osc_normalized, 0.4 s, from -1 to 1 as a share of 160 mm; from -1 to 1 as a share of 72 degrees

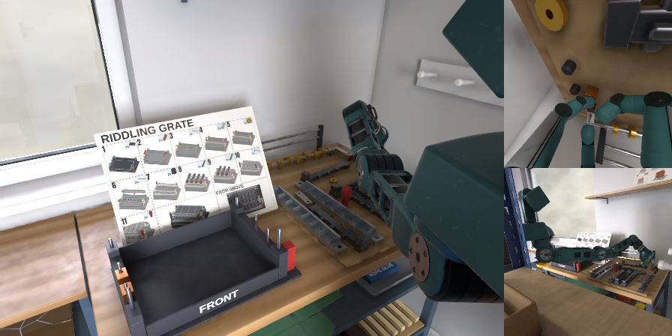R 762 -230 42, 50 -11 -86, 19 98 -1, 12, tips 0 2 151, 18 10 112, -17 10 113. Base. Camera -205 324 562, 87 -16 -46, -18 -98 -1

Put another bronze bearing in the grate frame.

[-0.152, 0.046, -0.001, 0.050, 0.046, -0.084, 0.84, 0.000, -0.014, 0.007, 0.000, 0.000, 0.000, 0.000, 0.000, 0.000, 0.000, 0.000, 0.000]
